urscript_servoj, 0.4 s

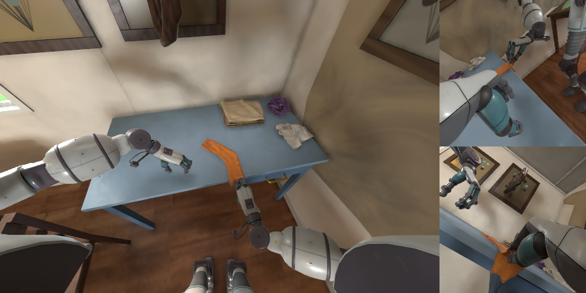R joints 11 48 -73 115 -85 -62 114, 416 -90 819, 80 17 -57, 56 13 82, 0, tips 21 50 154, 30 67 156, 5 62 155. L joints 45 63 -64 111 92 -54 -54, 471 217 872, -1 1 -100, -3 100 1, 62, tips 21 -17 154, 29 -99 155, 6 -99 155. Torso joints 569. Base. Head 0 52. Camera 101 0 1542, 61 0 -79, 0 -100 0
servoj([0.1991, 0.8353, -1.2774, 1.9995, -1.4865, -1.0861, 1.9815]) # right
rq_move(255) # right
set_thumb([0.021, 0.050, 0.154]) # right
set_index([0.030, 0.067, 0.156]) # right
set_middle([0.005, 0.062, 0.155]) # right
servoj([0.7916, 1.0917, -1.1175, 1.9456, 1.5981, -0.9465, -0.9369]) # left
rq_move(122) # left
set_thumb([0.021, -0.017, 0.154]) # left
set_index([0.029, -0.099, 0.155]) # left
set_middle([0.006, -0.099, 0.155]) # left
set_torso([0.569])
set_base([0.000, 0.000, 0.0000])
set_head([0.0011, 0.9085])

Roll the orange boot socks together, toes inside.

servoj([0.1911, 0.8148, -1.2849, 1.9468, -1.5684, -1.1229, 2.0483]) # right
rq_move(254) # right
set_thumb([0.022, 0.067, 0.149]) # right
set_index([0.029, 0.055, 0.152]) # right
set_middle([0.006, 0.056, 0.152]) # right
set_thumb([0.021, -0.017, 0.153]) # left
set_base([0.000, 0.000, 0.0001])
set_head([0.0031, 0.9085])
